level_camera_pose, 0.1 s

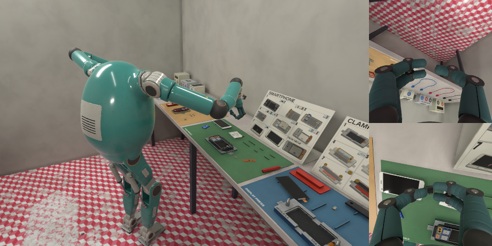R 322 537 1244, 12 98 18, 60 7 -80, 9, tips 0 -14 129, 12 12 131, -12 12 131. L -432 510 1676, 30 92 25, -83 12 55, 14, tips 0 16 129, 12 -15 131, -12 -15 131. Base. Camera 626, -1 42 91, 100 2 0
R580634561512598518560507420009t500500500i500500500m500500500 L392628669530592525417512555014t500500500i500500500m500500500 B500500500

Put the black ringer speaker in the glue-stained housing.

R578634555517595526579503438000t500503499i500499499m500498499 Li500501500m500501500
